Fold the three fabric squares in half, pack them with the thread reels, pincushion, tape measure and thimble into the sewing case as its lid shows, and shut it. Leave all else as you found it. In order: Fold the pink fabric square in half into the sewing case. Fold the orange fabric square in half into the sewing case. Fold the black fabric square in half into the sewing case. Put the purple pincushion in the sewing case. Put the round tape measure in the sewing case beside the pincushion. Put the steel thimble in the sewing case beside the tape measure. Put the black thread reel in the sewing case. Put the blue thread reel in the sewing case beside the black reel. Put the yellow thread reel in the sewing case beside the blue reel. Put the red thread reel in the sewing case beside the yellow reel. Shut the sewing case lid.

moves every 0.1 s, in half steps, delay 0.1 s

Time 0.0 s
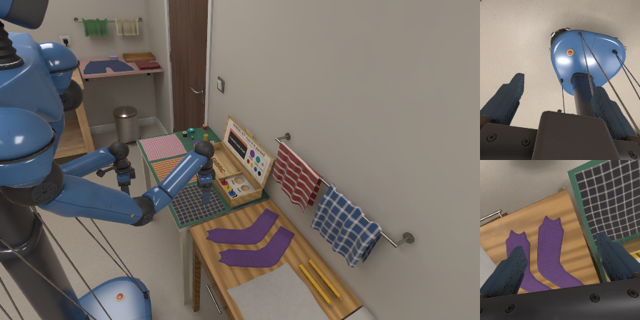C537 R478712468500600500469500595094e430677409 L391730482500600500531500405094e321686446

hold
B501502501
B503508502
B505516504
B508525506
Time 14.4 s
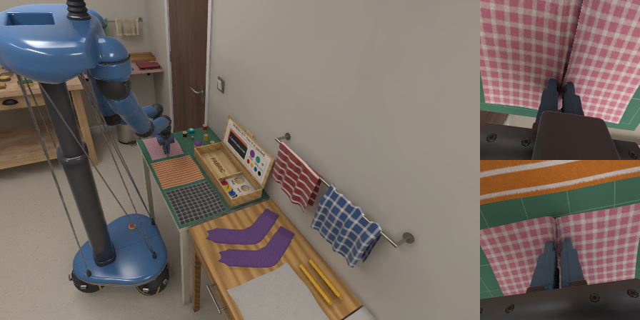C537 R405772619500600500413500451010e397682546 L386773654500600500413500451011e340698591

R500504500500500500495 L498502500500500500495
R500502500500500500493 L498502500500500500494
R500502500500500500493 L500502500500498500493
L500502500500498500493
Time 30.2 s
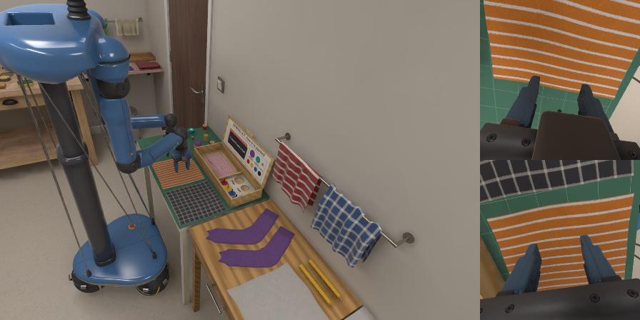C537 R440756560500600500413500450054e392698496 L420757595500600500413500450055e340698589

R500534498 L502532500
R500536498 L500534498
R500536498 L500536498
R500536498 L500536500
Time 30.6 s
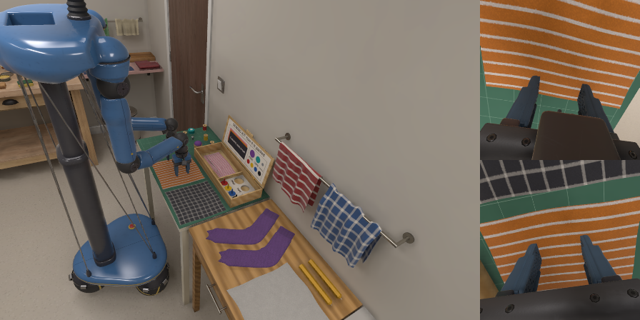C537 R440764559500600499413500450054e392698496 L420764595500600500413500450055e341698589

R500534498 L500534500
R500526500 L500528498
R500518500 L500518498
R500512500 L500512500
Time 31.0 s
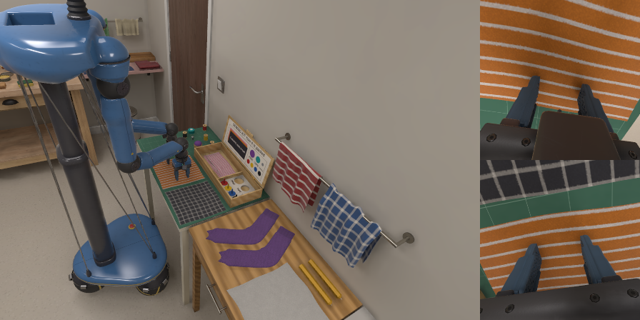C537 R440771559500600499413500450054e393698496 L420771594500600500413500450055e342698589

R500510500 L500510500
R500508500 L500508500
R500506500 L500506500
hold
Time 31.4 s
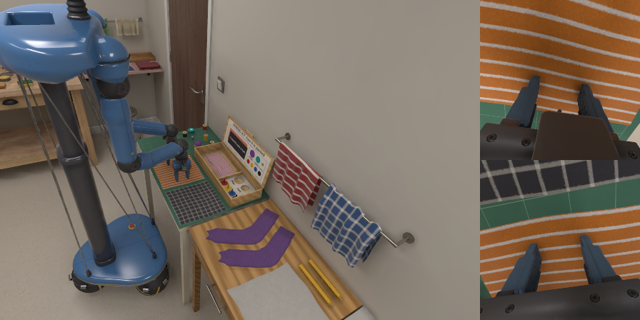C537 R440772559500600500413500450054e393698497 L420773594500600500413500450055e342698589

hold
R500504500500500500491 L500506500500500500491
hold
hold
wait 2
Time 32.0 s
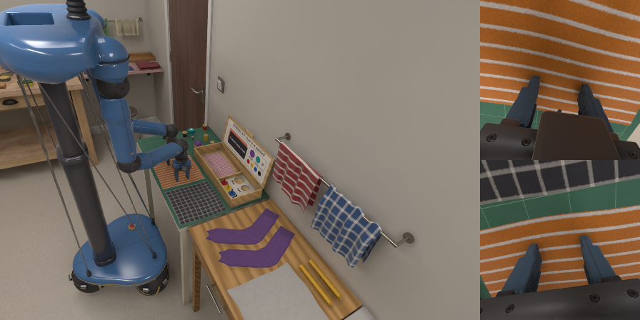C537 R440772559500600500413500450054e393698497 L420773594500600500413500450055e343698589

hold
R500504500500500500493 L500506500500500500493
hold
hold
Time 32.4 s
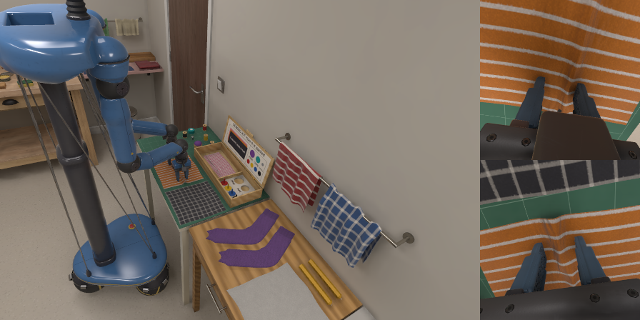C537 R440772559500600500413500450040e393698497 L420773594500600500413500450041e343698589

hold
R502504500500500500492 L502506502500500500490
L502504502500500500490
hold
L500504500500500500503
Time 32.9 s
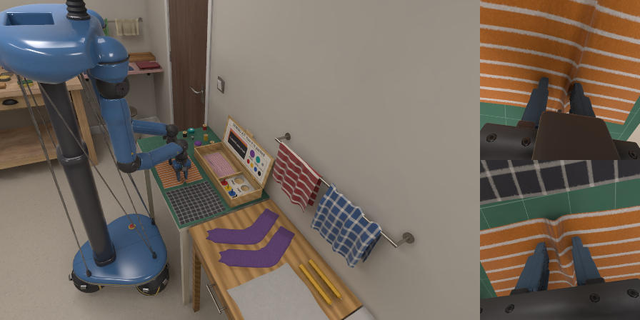C537 R440772559500600500413500450033e393698497 L421773594500600500413500450032e343698589

hold
R500504500
R500504500500500500503
R502500500 L502500500
L500500500
R500500500500500500503
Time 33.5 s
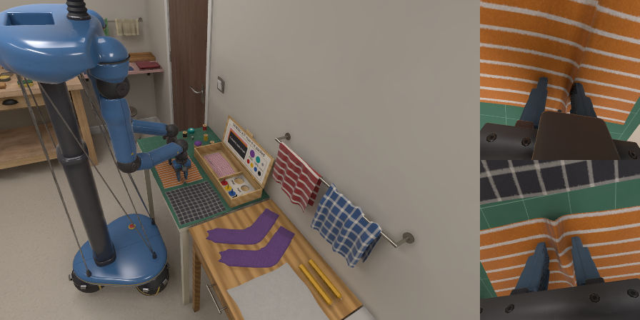C537 R440772559500600500413500450032e393698497 L421773594500600500413500450035e343698589

hold
hold
R500502500500500500497 L500502500
R498504502500502500490 L498504500500500500490
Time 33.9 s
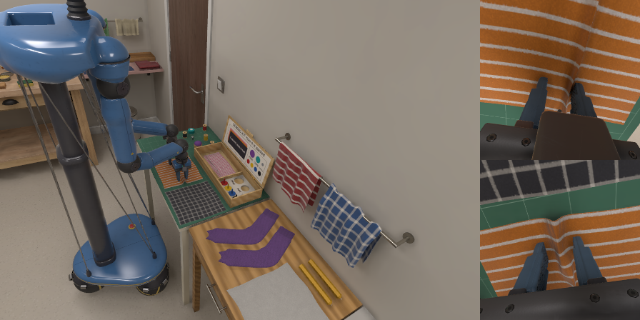C537 R440772559500600500413500450035e393698497 L421773594500600500413500450035e343698589

L498504500500500500490
R498504500500500500500 L498504500500500500490
hold
R500504500500500500492 L500504500500500500493
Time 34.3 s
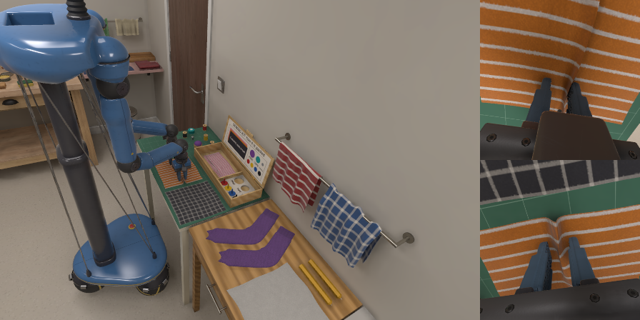C537 R440772559500600500413500451026e393698497 L420773594500600500413500450026e343698589

hold
R500504500500500500493 L500504500500500500490
L500504500500500500490
L498504500500500500504
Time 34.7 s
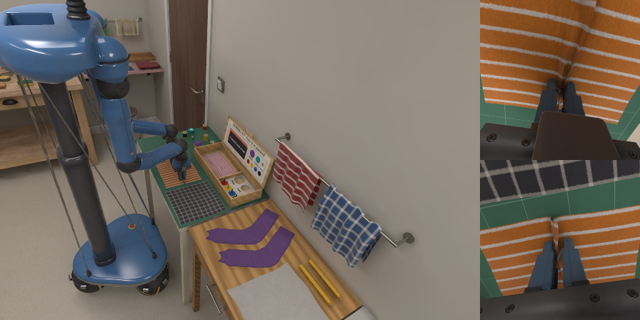C537 R439772559500600500413500451013e393698496 L421772594500600500413500450010e343698589

R500504502500500500494 L498504500500500500495
R500504500500500500494 L498504500500500502495
R500504500 L498504500500500502495
R500504500500500500495
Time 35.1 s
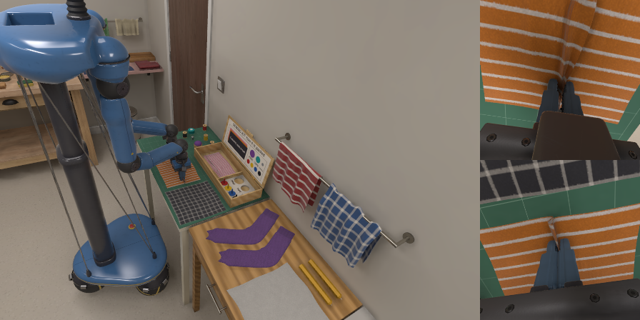C537 R440772559500600500413500451004e393698497 L421773594500600500413501450010e342698589

hold
hold
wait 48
R500494500 L500494500
R500482500 L500480500
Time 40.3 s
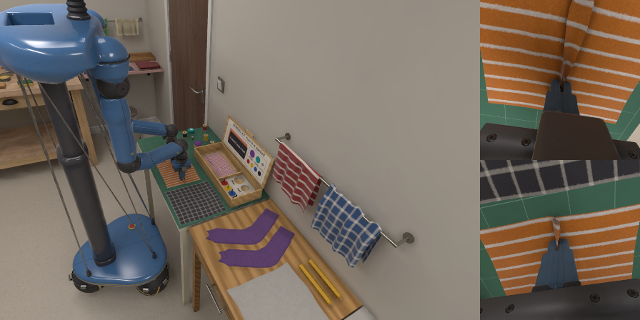C537 R439772559500600500413500451002e393698496 L420772594500600500413500450003e343698589

R500466500 L500464500
R500454500 L500456500
R500448498 L498450500500500498500
R500446500502500498500 L500446500502500498500
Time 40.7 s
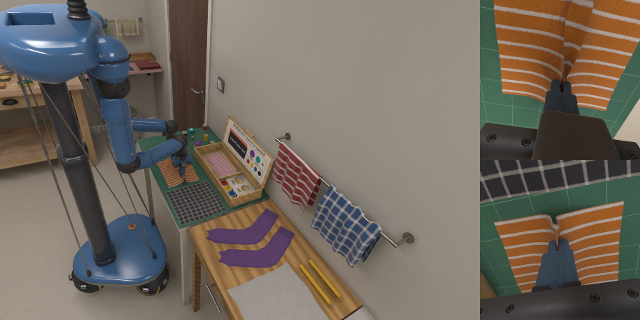C537 R440764559500600500413500451002e392698496 L421764594500600500413500450003e341698589

R502444502503500494500 L502442500504500496500
R504444502503500492500 L504442502505500492500
R504444502505500490500 L504444502505500490500
R506446501505500490500 L504446502505500492500
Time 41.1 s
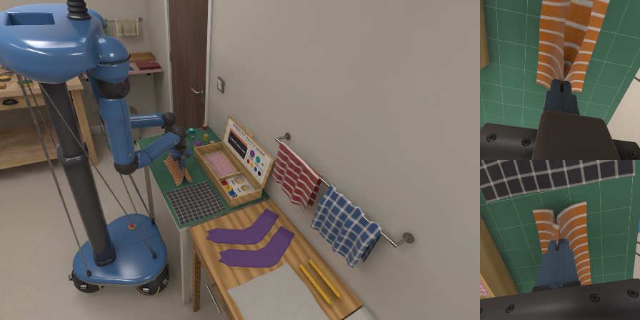C537 R440751560505600503413506451002e391698494 L421751595505600503413506450003e339698589

R510448503505500492500 L510448503505500492500
R517448507505500492500 L518448504505500490500
R529448511505500490500 L529450507505500490500
R539450515505500490500 L537452513505500492500
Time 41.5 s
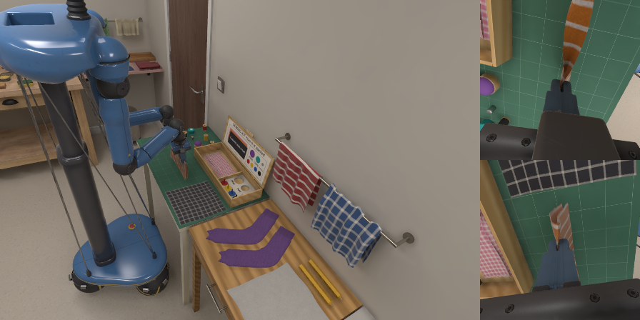C537 R443740561513599507414515451002e390698493 L424739595513599507414515451003e338698588

R546458516505500490500 L543456514507500491500
R548466516505500492500 L546464516507500491500
R546476516505500492500 L546476516505500492500
R546484516505500492500 L545486514503500492500
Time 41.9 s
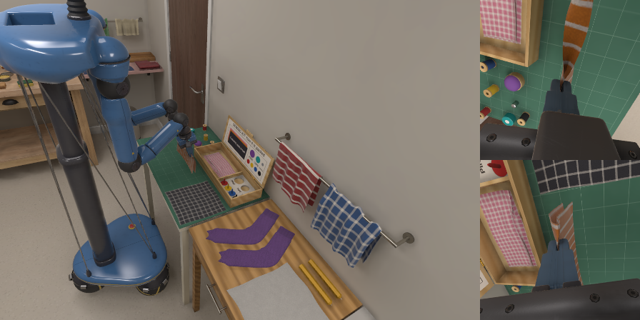C537 R453731564520597512415523452002e393698497 L434731599520597512415523452003e345698589

R548490516503500492500 L547490514503500494500
R552492516503500494500 L550492516503500494500
R554494517503500494500 L554494517503500494500
R556494519503500494500 L556494519503500494500
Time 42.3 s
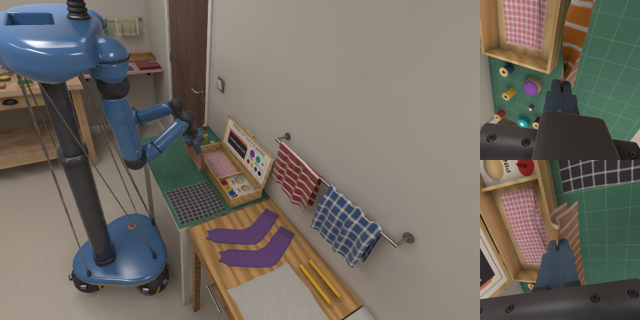C537 R464729568525596514417528453002e398697502 L444729602524596514417528452003e353696589

R556494519503500494500 L558494519503500494500
R558496519505500493500 L558496519503500494500
R558496519503500494500 L558496519503500494500
R556496517503500494500 L556496519503500494500
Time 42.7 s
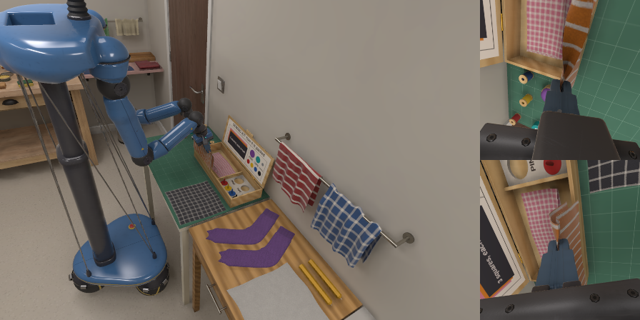C537 R477728572529594517418534453002e405696508 L458728606529594517418533453003e363694590

R554498519503500494500 L556496519503500494500
R556498521503500494500 L554498519503500494500
R556500521 L556500521504500496500
R556502521502500496500 L558502521502500496500
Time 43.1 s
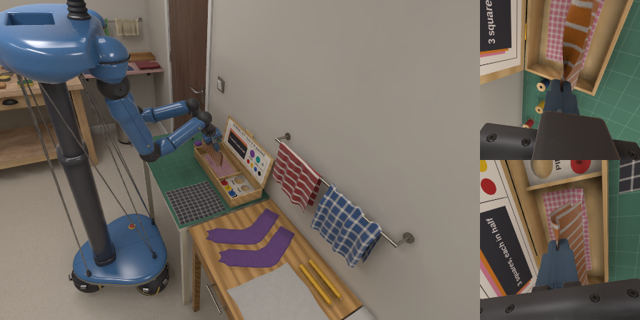C537 R488727576532593519419537454002e412694513 L469727610532593519419537454003e372691592

R558506521502500496500 L558504523502500496500
R558508523502500496500 L556508523502500496500
R554508523 L552510521502500496500
R548510520504500498500 L548512520
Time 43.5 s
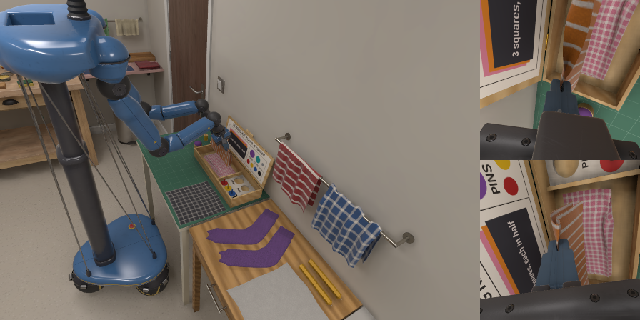C537 R501729581535592520420540454002e420690519 L482729616534592520420540454003e383686594

R540514519504500496500 L542514518502500498500
R532518517 L534518517
R523528514 L523528514502500498500
R517538511 L517536511
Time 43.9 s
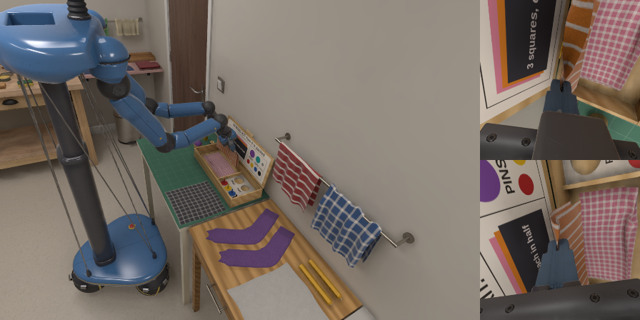C537 R511733586536591521421542455002e427686523 L492733620536591521421541455003e391680596

R513536507 L511536507
R508528503 L507528505
R502514502 L502516502
hold
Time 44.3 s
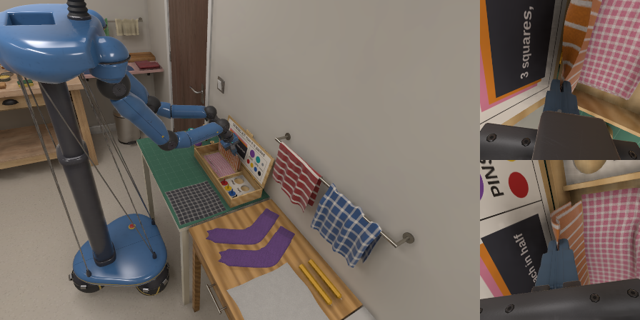C537 R514740587536591521421542455002e430684525 L494740622536591522421542455003e395677597

hold
hold
R500500500
hold
hold
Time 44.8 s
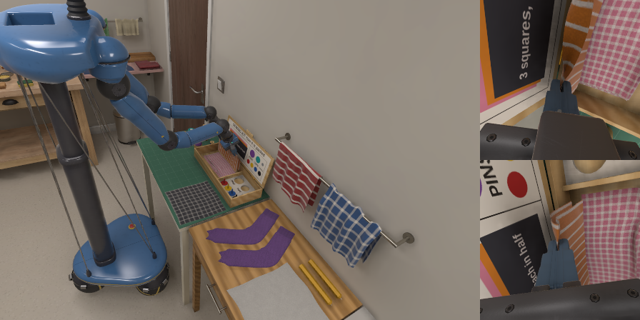C537 R514741587537591521421542455002e430684525 L494741622536591522421542455003e395677597

hold
hold
hold
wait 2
R498504498 L498506500
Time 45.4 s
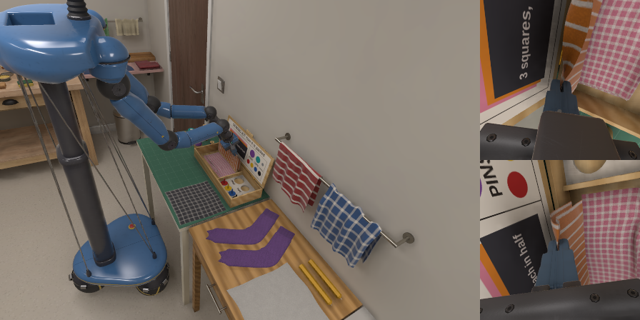C537 R514741587537591521421542455002e430684525 L494741622536591522421542455003e395677597

R496510498 L498510498
R494516497 L494516497
R492518495 L489518493
R485518491 L485518491
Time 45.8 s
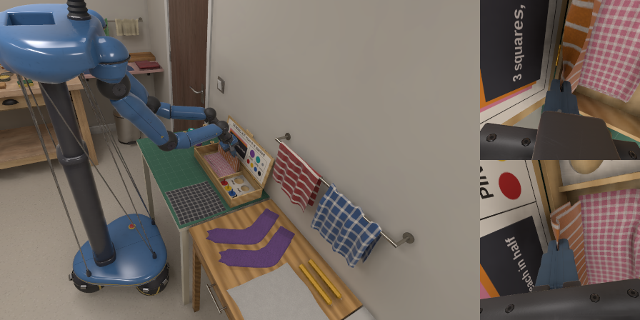C537 R513743587536591521421542455002e429684525 L493744621536591522421542455003e394678597

R481518490 L483516489
R479516488 L479518490
R481514488 L479516488
R481516490 L481516488
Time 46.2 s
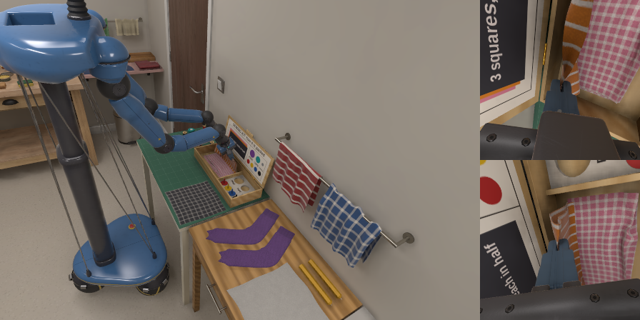C537 R509747584536591521421542455002e426687523 L489748619536591522421542455003e391680596

R481518490 L481516490
R481520490 L481518490
R483518489 L483520489
R483518489 L483520489
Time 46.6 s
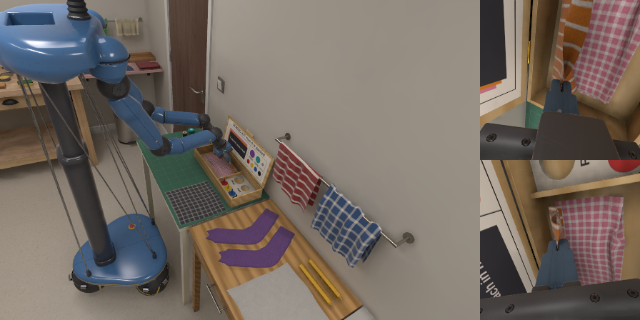C537 R505751582537591521421542455002e422689520 L485751617536591522421542455003e386683594

R483520491 L483518489
R481520492 L483518489
R481520490 L483520491
R485518489 L483520491
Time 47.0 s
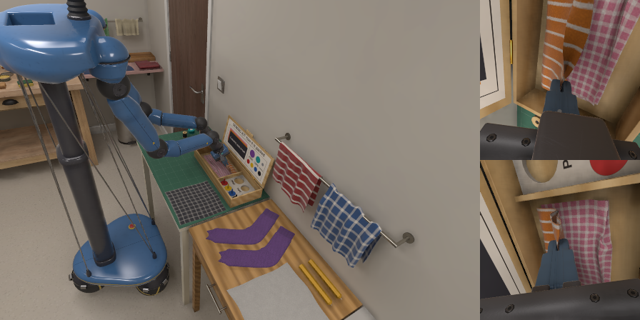C537 R501756580536591521421542455002e419691518 L482756614536591522421542455003e383686593

R485520489 L483522491
R485522491 L483522491
R483522491 L485520489
R483520489 L483520489
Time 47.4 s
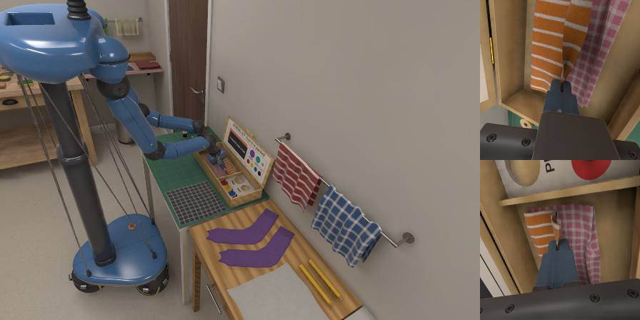C537 R498761578537591521421542455002e416692515 L478761612536591522421542455003e380687592

R483520489 L483520491
R485518491 L485518491
R485516491 L485516491
R487512493 L487512493
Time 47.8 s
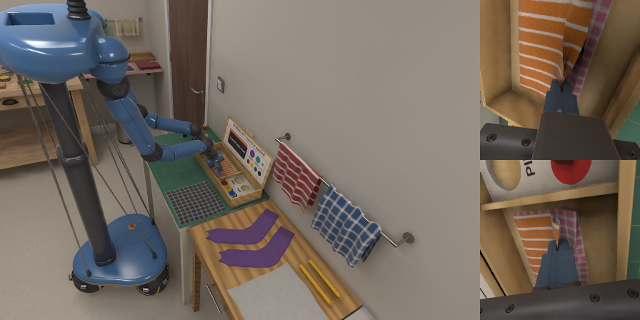C537 R494765576537591521421542455002e413693513 L474765610536591522421542455003e377689592

R492508495 L492508495
R496504498 L496504496
hold
hold
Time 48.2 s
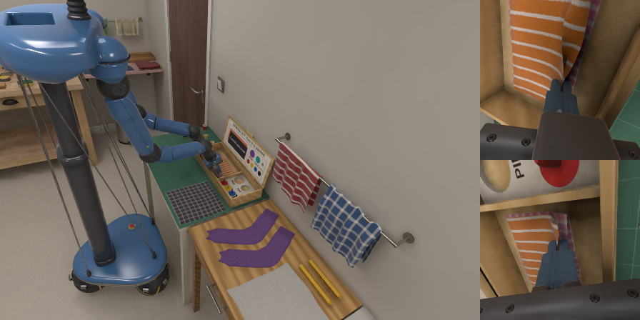C537 R493767575537591521421542455002e412694512 L473767609536591522421542455003e376689591

hold
R500498500500500500516 L500496500500500500515
R500496500
hold
R498498498
